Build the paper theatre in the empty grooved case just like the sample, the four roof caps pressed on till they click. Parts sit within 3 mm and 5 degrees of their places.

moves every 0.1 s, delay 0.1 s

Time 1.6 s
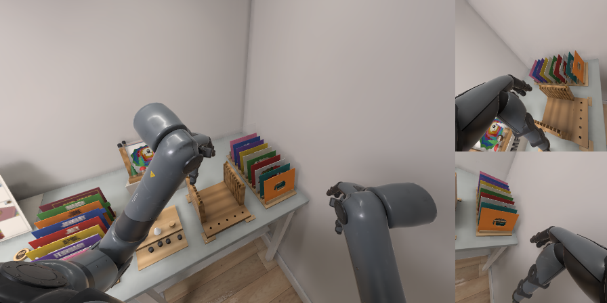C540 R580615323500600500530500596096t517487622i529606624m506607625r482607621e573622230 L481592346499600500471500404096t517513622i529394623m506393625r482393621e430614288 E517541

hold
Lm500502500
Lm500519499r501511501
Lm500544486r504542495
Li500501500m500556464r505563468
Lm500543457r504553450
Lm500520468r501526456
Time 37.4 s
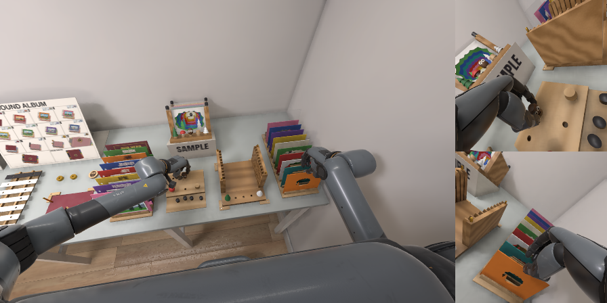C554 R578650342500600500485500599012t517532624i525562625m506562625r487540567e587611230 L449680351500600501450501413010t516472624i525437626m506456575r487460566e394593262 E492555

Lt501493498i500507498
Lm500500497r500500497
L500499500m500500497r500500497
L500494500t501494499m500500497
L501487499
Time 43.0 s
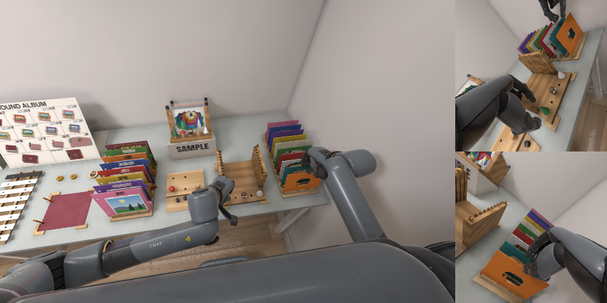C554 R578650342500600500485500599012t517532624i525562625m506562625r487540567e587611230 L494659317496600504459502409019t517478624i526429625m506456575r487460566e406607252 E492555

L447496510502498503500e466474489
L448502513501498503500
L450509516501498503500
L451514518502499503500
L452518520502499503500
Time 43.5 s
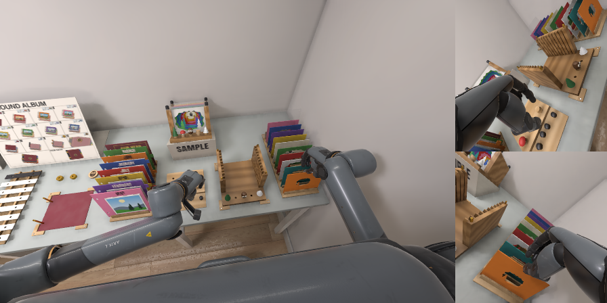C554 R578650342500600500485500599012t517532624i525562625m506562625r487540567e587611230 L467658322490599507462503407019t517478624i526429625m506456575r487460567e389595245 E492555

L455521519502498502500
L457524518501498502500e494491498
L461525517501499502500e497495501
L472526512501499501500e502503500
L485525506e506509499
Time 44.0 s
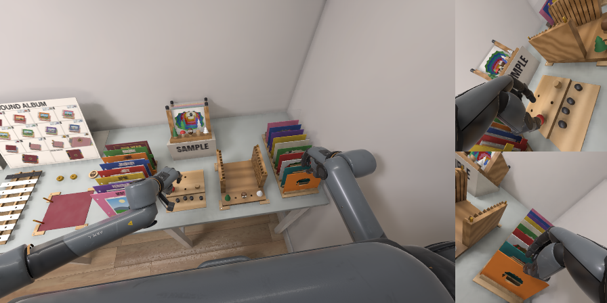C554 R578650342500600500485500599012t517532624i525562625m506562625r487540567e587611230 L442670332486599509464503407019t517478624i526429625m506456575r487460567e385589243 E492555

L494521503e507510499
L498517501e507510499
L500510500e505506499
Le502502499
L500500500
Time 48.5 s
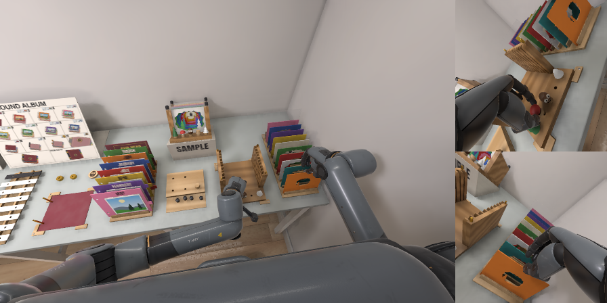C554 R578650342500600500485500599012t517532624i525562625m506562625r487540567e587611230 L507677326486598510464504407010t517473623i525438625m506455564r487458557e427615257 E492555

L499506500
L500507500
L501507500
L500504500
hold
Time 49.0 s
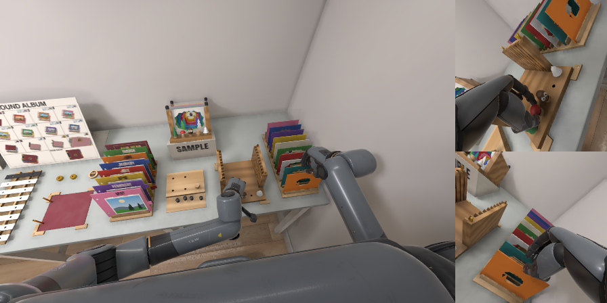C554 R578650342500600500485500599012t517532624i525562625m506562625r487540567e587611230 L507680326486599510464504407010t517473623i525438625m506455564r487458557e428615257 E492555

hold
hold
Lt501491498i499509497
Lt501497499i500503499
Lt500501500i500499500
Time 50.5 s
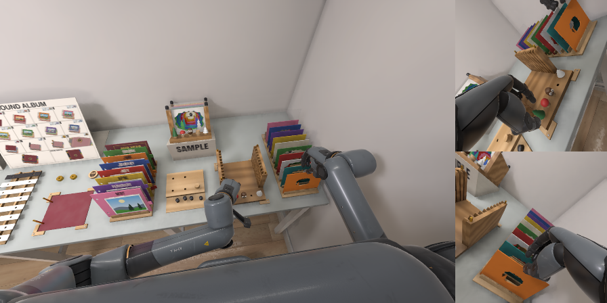C554 R578650342500600500485500599012t517532624i525562625m506562625r487540567e587611230 L499667318491599507466504406018t516477623i526431625m506456571r487460564e417614251 E492555

L447501506498499496500m500500503
L449508517498499497500e465478495
L454512526498500497500m500500501
L461514535498500497500
L468517539498499498500
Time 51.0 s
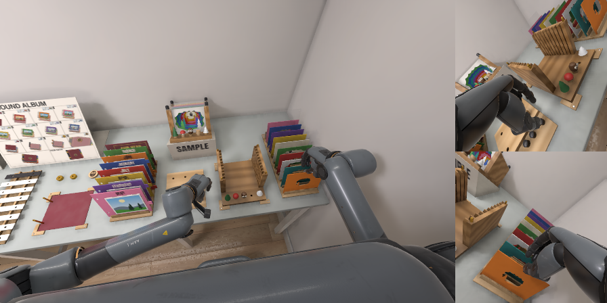C554 R578650342500600500485500599012t517532624i525562625m506562625r487540567e587611230 L473669325498600503467502406017t516477623i526431625m506456575r487460566e398603245 E492555

L478518534499499498500
L486519526
L494519513500500499500
L499516504
L500510499
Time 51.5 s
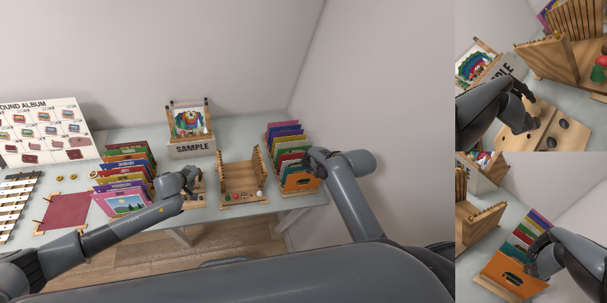C554 R578650342500600500485500599012t517532624i525562625m506562625r487540567e587611229 L465679338501600501468501405017t516477623i526431625m506456575r487460566e398602252 E492555

L500504499
hold
L500500500
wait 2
L501501500t501495500i500506500
L501501500500500501500
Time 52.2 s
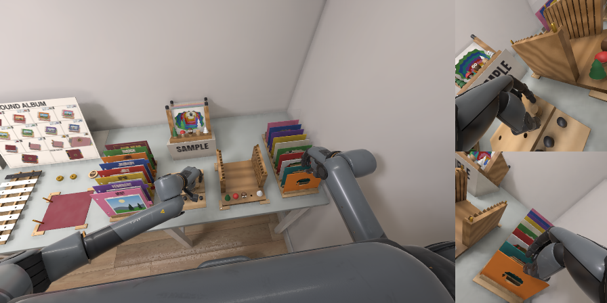C554 R578650342500600500485500599012t517532624i525562625m506562625r487540567e587611229 L465681338501600501468502405017t516477623i526431625m506456575r487460566e399603252 E492555

Lt500495500i499506500
Lt500496500i499506500
Lt500497500i500506500
L500499500t500496500i499506500
L500493500t501497499i500504498m500500499
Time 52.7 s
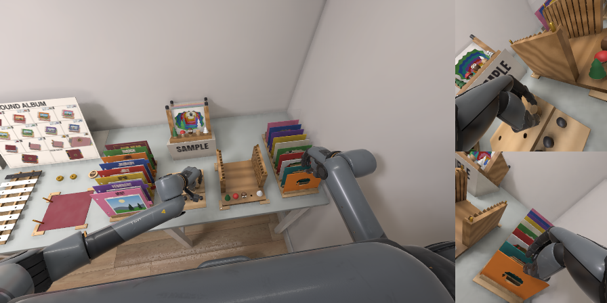C554 R578650342500600500485500599012t517532624i525562625m506562625r487540567e587611229 L465681338500600501468501405008t517472624i525439626m506456575r487460566e400603252 E492555

L500487498t501492498i499508497m500500497r500500498e493493502
L504483489t501488496i499511495r500500497
L509481478m500500497
L518481468t502488497i499512496m500500497r500500497
L528482463m500500497r500500497
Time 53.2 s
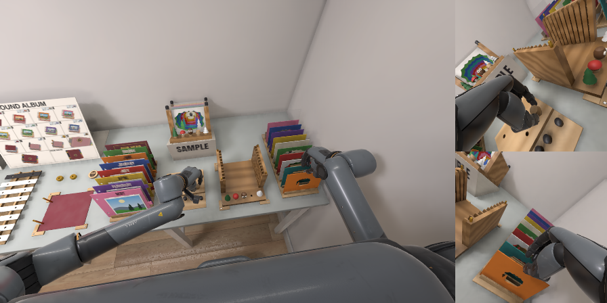C554 R578650342500600500485500599012t517532624i525562625m506562625r487540567e587611229 L467674333500600502468501405006t515470623i525440625m506456572r487460564e397601250 E492555

L538484465m500500497
L544485473m500500497r500500497e518515498
L549488482499500500500e526517507
L553491489m500500497r500499497e534519512
L555495496e540519516
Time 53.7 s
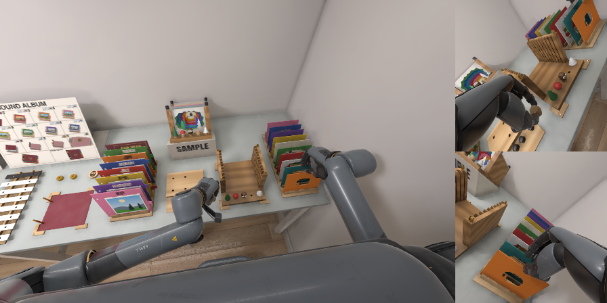C554 R578650342500600500485500599012t517532624i525562625m506562625r487540567e587611230 L487666318500600501468501405006t515470623i525440625m506456567r487460560e404608246 E492555

L555500503t504488497m500500497r500499498e544517519
L552507511e545513521
L547513519e545508522
L539519524500500499500m500499499r500499499e540503521
L530522525e533499519
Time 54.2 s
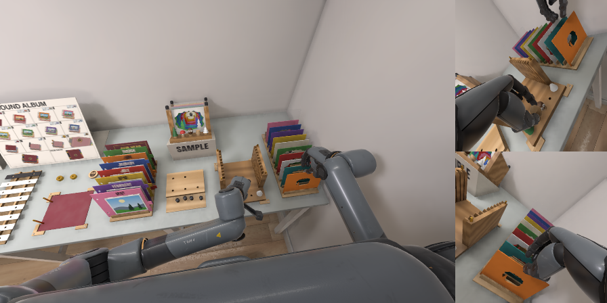C554 R578650342500600500485500599012t517532624i525562625m506562625r487540567e587611230 L515668321500600501468501405006t516470623i525440625m506456564r487459557e427615256 E492555

L517521517
L506518508
L500511503
L499504501
hold
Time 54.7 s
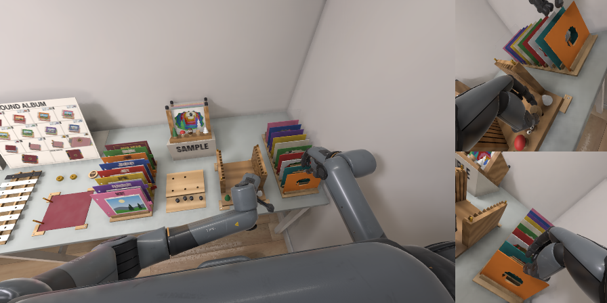C554 R578650342500600500485500599012t517532624i525562625m506562625r487540567e587611229 L524678329500600501468501405006t516470623i525440625m506455563r486458556e438615261 E492555

hold
L500501500
hold
hold
hold
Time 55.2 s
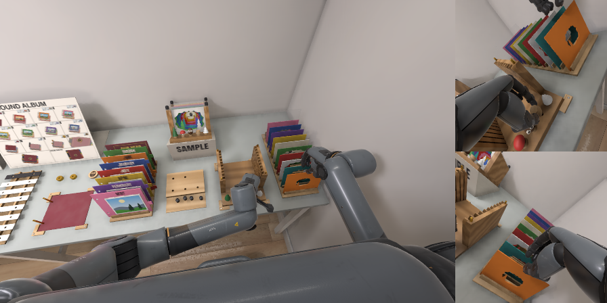C554 R578650342500600500485500599012t517532624i525562625m506562625r487540567e587611230 L524678329501600501468501405006t516470623i525440625m506455563r486458556e438615261 E492555

L500501500501500500500
L501502500502500499500
L501504500
L500506500
L500508500
L500508500
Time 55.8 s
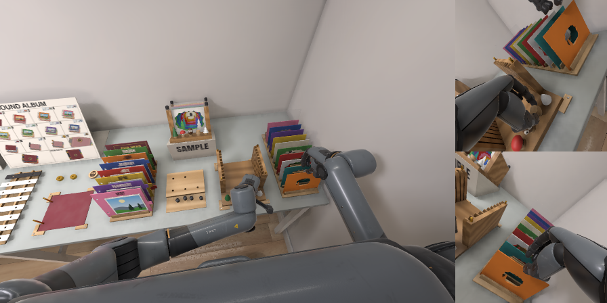C554 R578650342500600500485500599012t517532624i525562625m506562625r487540567e587611230 L525680329501600503468503405006t516470623i525440625m506455563r486458556e439616261 E492555

hold
L500501499
hold
hold
R505504500500499499500
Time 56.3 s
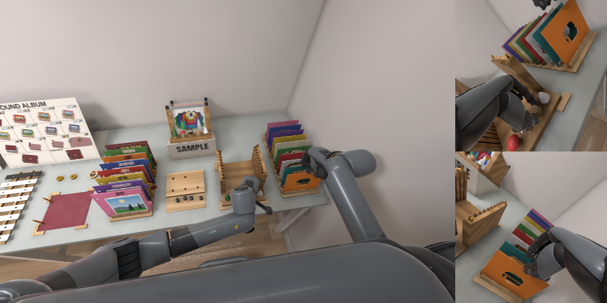C554 R578650342500600500485500599012t517532624i525562625m506562625r487540567e587611229 L525682329502600503468503405006t516470623i525440625m506455563r486458556e439616260 E492555

R509510501
R507513499
R503514497
R500514496
R499512496
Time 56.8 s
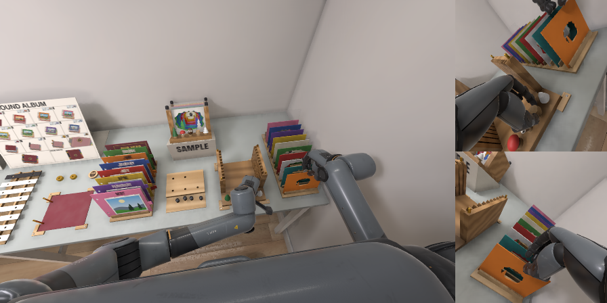C554 R581655341501600500485500599012t517532624i525562625m506562625r487540567e587610229 L525682329502600503468503405006t516470623i525440625m506455563r486458556e439616260 E492555

R500507498
R500503499
hold
R500500500
Rt500504500i500496500m500497500 Lt502491498i499509497
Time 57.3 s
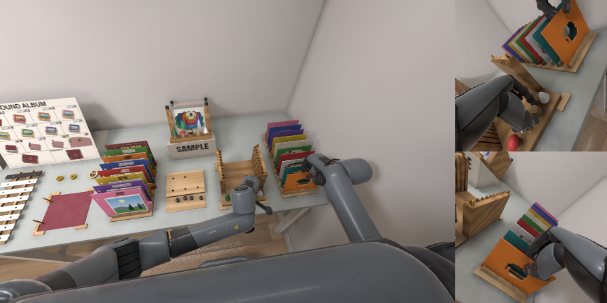C554 R581658340501600500485500599012t517532624i525562625m506562625r487540567e586611228 L525682329502600503468503405006t516470623i525440625m506455563r486458556e439616260 E492555

R500500500t500507500i499494500m500495500 Lt501497499i500503499
R500501500i499494500m500494500 L500499500t500501500i500499500
Rt500506500i499493500m500494500 Lt500501500i500499500
Rt500505500m500494500 Lt500502500i500498500
Rt501508497i500495498m500497498 Lt500502500i500498500
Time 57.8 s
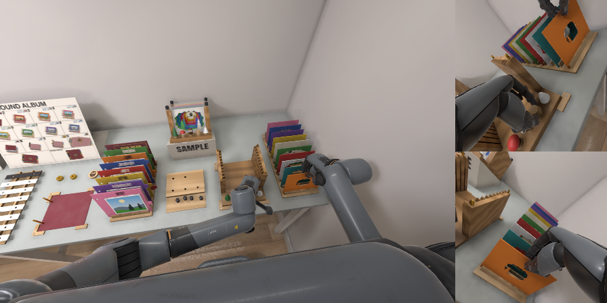C554 R581659340501600500485500599000t517539624i524555626m506555625r487540567e587611228 L525682329502600503468503405009t516472623i525438625m506455563r486458556e439616260 E492555

Rt503523490i499489494m500491494r500500498 L499499500t500504500i500496500
Rt506536480i499482491m500485490r500500497 L498493499t500502500i500495500m500501502r500501502
R500498500t506537477i498480489m500483489 L495486497t501500500m500500506r500501505
R499491502t507536478i498479489m500482489r500500497 L486483490500501500500m500500506r500502506
R499482504t507535479i498478489m500481489r500500497 L475483484i500500499m500500506r500502506e469499490
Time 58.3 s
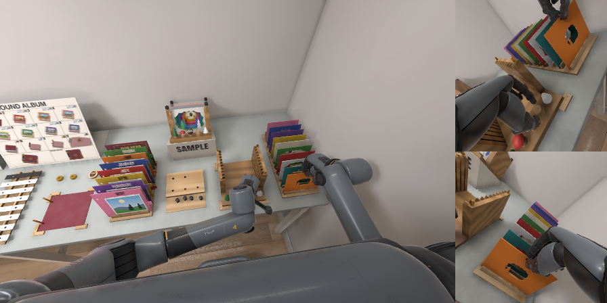C554 R581658340501600500485500599000t516543623i524554625m506555624r487540564e586610228 L523678328502600503468503405014t516475623i525433625m506456567r487459560e437616260 E492555

R499473505 L466483479500502500500m500500505r500501505
R498466507501500500500r500500497 L461484478499503501500m500501505r500500504
R494460509504499501500 L457487481499504501500
R490455511508499502500 L454490486499504501500
R485453512510499502500r500501498 L452493493499504501500e456480489
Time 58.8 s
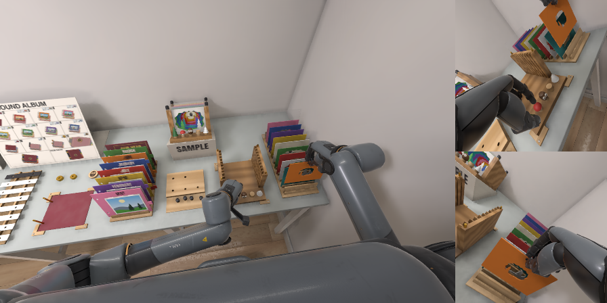C554 R579641344500600505484496599000t516542623i524554625m506554624r487540560e590610231 L503669317501600502463503407012t517474623i525433624m506457574r487460566e417613252 E492555

R478455512510499502500 L452493499499503501500e458476493
R469462513508499502500 L451492504499503500500e461474493
R460470513506499502500r500501498 L452490505499503500500e463471493
R453481512504499501500 L453488506500502501500e466468494
R449490511503500501500 L455487506500502501500e469467494
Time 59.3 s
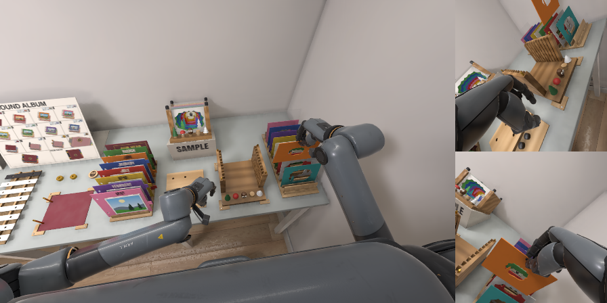C554 R563620352497598520482480596000t516542623i524554625m506554624r487542557e587613238 L477664318501600501457501410012t517474623i525433624m506457574r487460566e395600246 E492555

R448496510 L459487505
R447498509 L464487504499501500500
R447499508 L473490503499501500500
R446499509 L482493502
R448499509500499501500 L491497501
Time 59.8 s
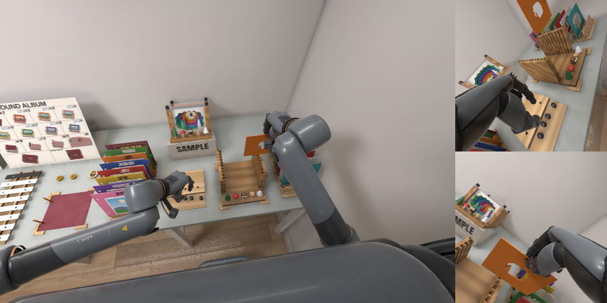C554 R534619357496598521483479596000t516542623i524554625m506554624r487542556e576618251 L458658320500600501455501411012t517474623i525433624m506457574r487460566e382584243 E492555

R450499508
R459502506 L500500500
R471505504e491500513
R486508502e500499506
R496509501
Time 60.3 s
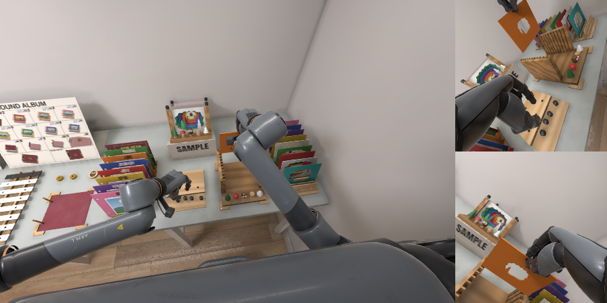C554 R513620361496598521482479596000t516542623i524554625m506554624r487542556e565619261 L457657320500600500455500411012t517474623i525433624m506457574r487460566e381582242 E492555

R500506500
R501503500
hold
hold
hold
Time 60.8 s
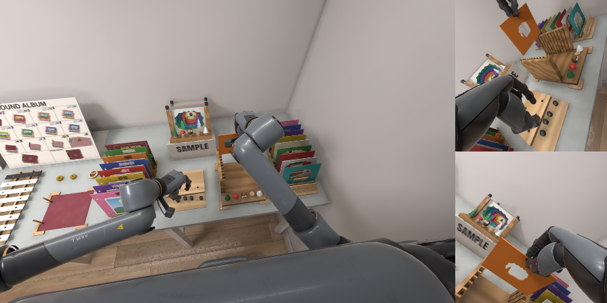C554 R513623361495598521482479596000t516542623i524554625m506554624r487542556e566619261 L457657320500600500455500411012t517474623i525433624m506457574r487460566e381582242 E492555

hold
R502501500501501498500
R503503500501502497500
R502505500
R501506500
hold
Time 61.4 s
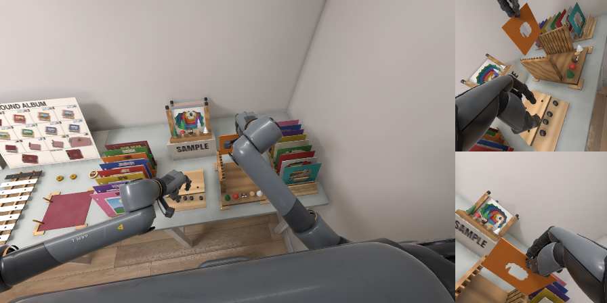C554 R514624361498598522483478596000t516542623i524554625m506554624r487542556e566619261 L457657320500600500455500411012t517474623i525433624m506457574r487460566e381582242 E492555

R500501500
hold
hold
R500500500
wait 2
R500505499
R500510499
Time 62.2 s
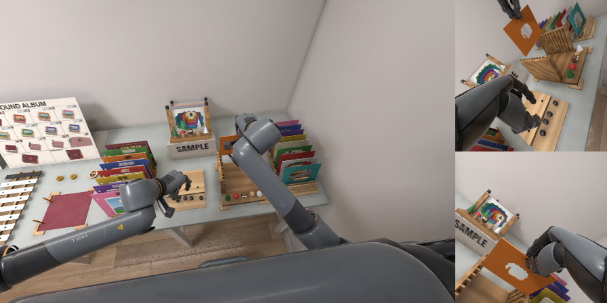C554 R514625361498598522483478596000t516542623i524554625m506554624r487542556e566619260 L457657320500600500455500411012t517474623i525433624m506457574r487460566e381582242 E492555

R500514500t508535480r500501500
R500518500
R500525500
R500532500
R499538499
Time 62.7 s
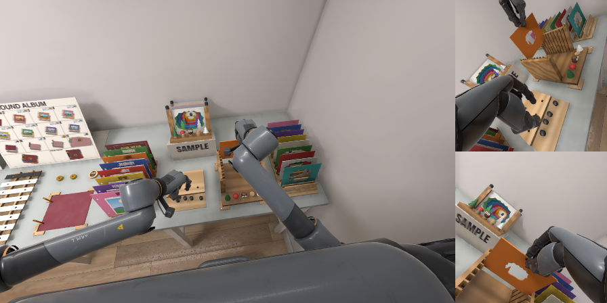C554 R514634361498598521484478596000t517542623i524554625m506554624r486543556e567619257 L457657320500600500455500411012t517474623i525433624m506457574r487460566e381582242 E492555

R499540499
R500537500
R500531500
R499523500
R499517500
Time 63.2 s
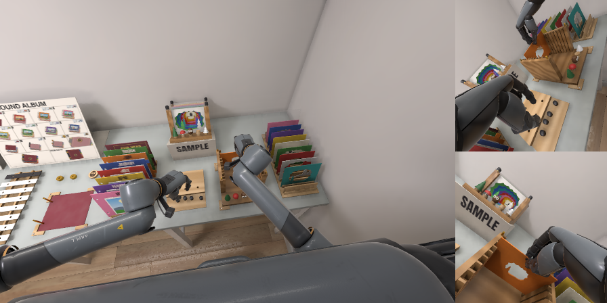C554 R514654361498598521484479596000t517542623i524554625m506554624r486543556e566620252 L457657320500600500455500411012t517474623i525433624m506457574r487460566e381582242 E492555

R499509499
R499503499
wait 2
Rt506527486i499483492m500486492
R499499500t502510497i500494498m500495498
Rt500499500i500501500m500501500
R500498500t500499500i500501500
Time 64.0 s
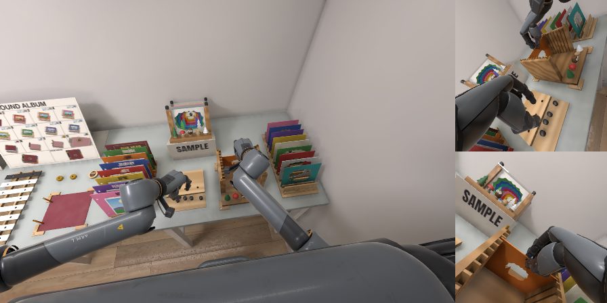C554 R514658361498598522484478596000t517542623i524554625m506554624r486543556e566620251 L457657320500600500455500411012t517474623i525433624m506457574r487460566e380582242 E492555

R501491500499500500500t500499500i500502500m500502500
R503483501497500500500t500499500i500502500m500502500e506499507
R510476503493501499500t500494500i501505500m500506500r500499502e508497515
R518473503488501498500t501492500i501505500r500499505
R528477501484500497500t501494500m500503500r500497507
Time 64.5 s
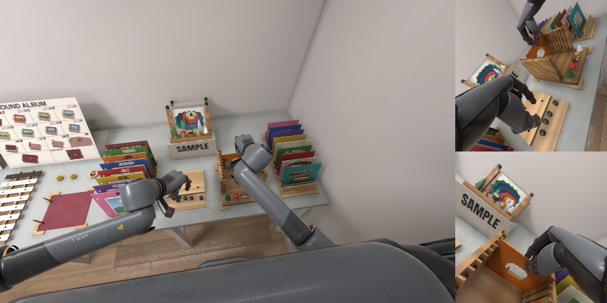C554 R516652361499599517484483597003t516538623i524558625m506558624r486543557e568619255 L457657320500600500455500411012t517474623i525433624m506457574r487460566e381582242 E492555

R537483498483500497500m500501500r500498507
R545489494483500497500t500499500r500499505
R550495492484500497500r500500503
R551499492487501498500
R552501492492501499500r500500501
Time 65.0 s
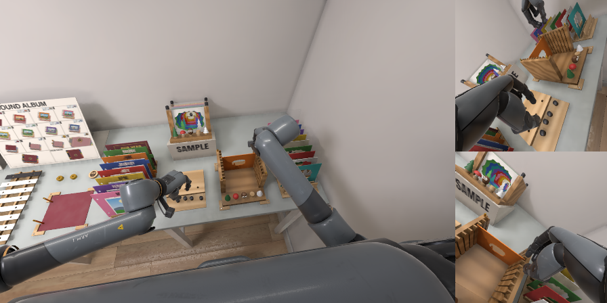C554 R536644358503599488484512598013t517532623i525562625m506562624r487540566e575617262 L457658320500600500455500411012t517474623i525433624m506457574r487460566e381583242 E492555

R552505491498500499500
R552508490503500500500
R552510489507500501500
R550511490510500501500
R546512490511500501500
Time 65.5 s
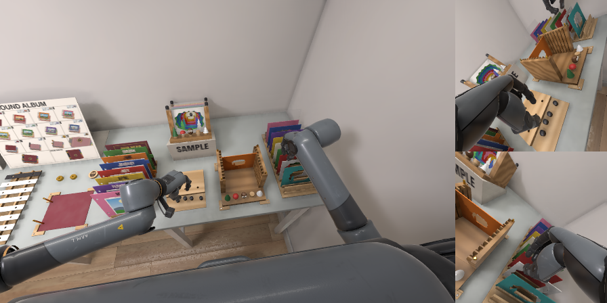C554 R563646353503599487485514598013t517532623i525562625m506562624r487540566e586614251 L457658320500600500455500411012t517474623i525433624m506457574r487460566e381583242 E492555

R538514491509500502500
R523517493506500501500
R510519494
R502517495
R500514496
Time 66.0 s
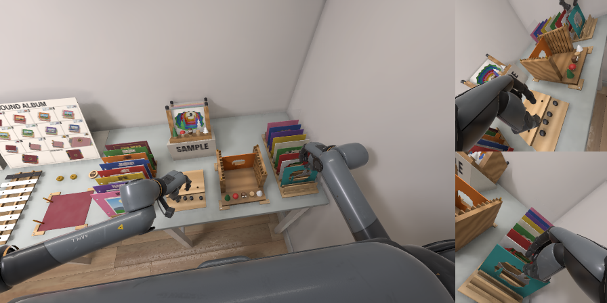C554 R580654350501600500484500599013t517532623i525562625m506562624r487540566e589611237 L457658320500600500455500411012t517474623i525433624m506457574r487460566e380583242 E492555

R500509498
hold
hold
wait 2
R500501499t500504500i499494500m500495500
R501502499500501500500
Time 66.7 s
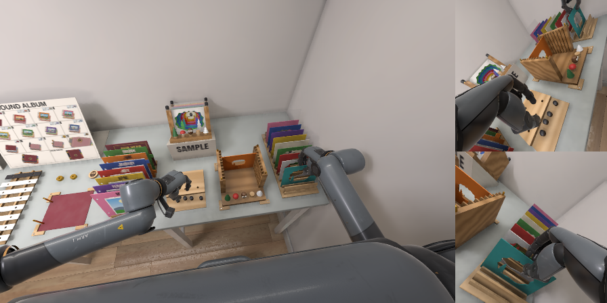C554 R580658348501600500484500599013t517532623i525562625m506562624r487540566e588612236 L457658320500600500455500411012t517474623i525433624m506457574r487460566e381583242 E492555

Rt500504500i499494499m500495500
Rt500504500i499493499m500495500
Rm500495500
Rt500504500m500495500
Rt500506498i500497499m500497498
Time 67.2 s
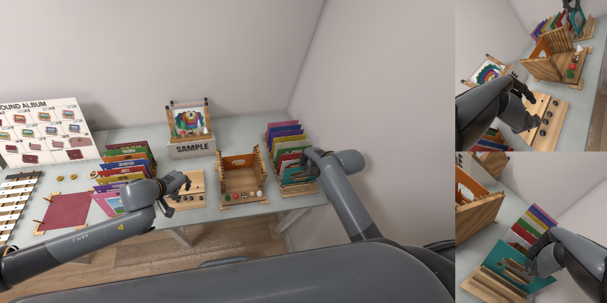C554 R580659348501600500485500599000t517537624i524553625m506554625r487540566e588612236 L457658320500600500455500411012t517474623i525433624m506457574r487460566e381583242 E492555

R500499500t503521491i499491496m500492495r500500498
R500493502t505534482i499483492m500485490r500500497
R500484504t506536479i498481490m500483489
R499475505t506535480i498480490m500482489r500500497
R498469505501500500500r500500497
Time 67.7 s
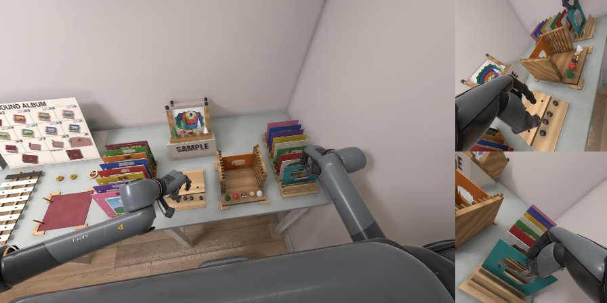C554 R580656349501600500485500599000t517541622i524553624m506553624r487540564e589611236 L457658320500600500455500411012t517474623i525433624m506457574r487460566e381583242 E492555

R496461504504499501500
R492456501507499502500r500500497
R487453498509499502500
R481454497510499502500
R472460497509499502500r500501498
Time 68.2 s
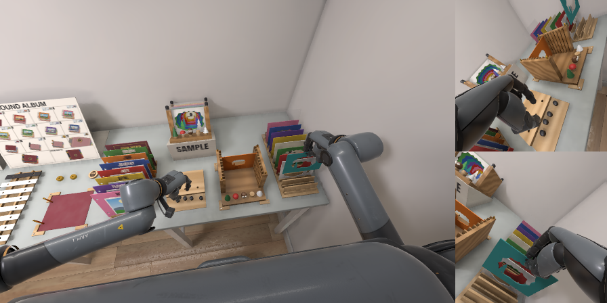C554 R576635351499600510484490598000t517541622i524553624m506552624r487540560e591610236 L457658320500600500455500411012t517474623i525433624m506457574r487460566e380583242 E492555

R463468497507499502500
R454479498505500501500
R450489498i498479489r500501499
R448496497501500500500
R448499497
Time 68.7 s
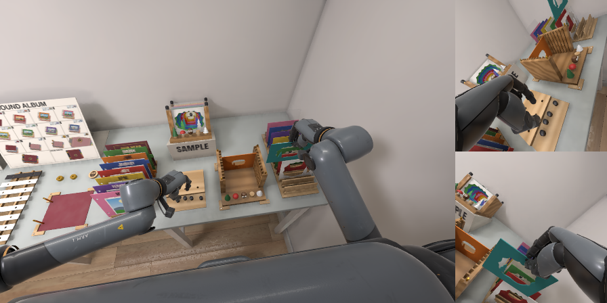C554 R555620349497598521483479596000t517541622i524553624m506552624r487541558e585614238 L457658320500600500455500411012t517474623i525433624m506457574r487460566e381583242 E492555

R447500497
R449500497
R450499497
R453500497
R463503498500499501500
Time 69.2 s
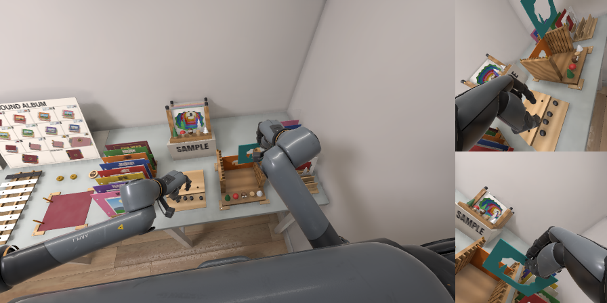C554 R528620348497598521483479596000t517541622i524553624m506552624r487542557e573619245 L457658320500600500455500411012t517474623i525433624m506457574r487460566e381583242 E492555

R474506498
R488508499
R497509500
R500507500
R500503500500500500500
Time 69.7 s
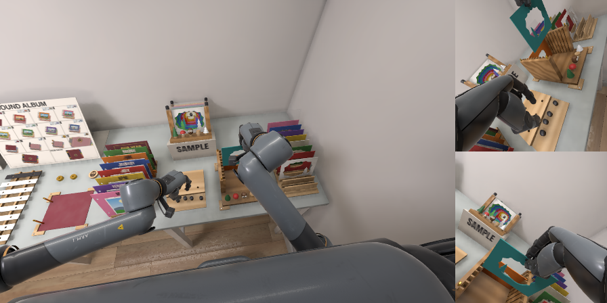C554 R516623347497598521483479596000t517541622i524553624m506552624r487542557e567620247 L457658320500600500455500411012t517474623i525433624m506457574r487460566e381583242 E492555

hold
hold
hold
hold
R500504500500500501500
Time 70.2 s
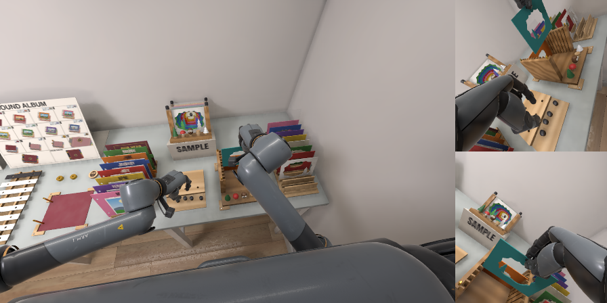C554 R516624347497598521483479596000t517541622i524553624m506552624r487542557e567620247 L457658320500600500455500411012t517474623i525433624m506457574r487460566e381583242 E492555

R500508500500500502500
R500511500
R500512500
R500516499
R500520500
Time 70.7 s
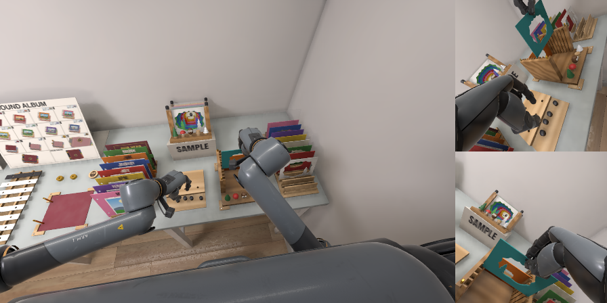C554 R516629347495598521483478596000t517541622i524553624m506552624r487542557e568620245 L457658320500600500455500411012t517474623i525433624m506457574r487460566e381583242 E492555

R500527500
R500533500
R500538499
R500537500t507534481i498478488m500483490r500501499
R499533500
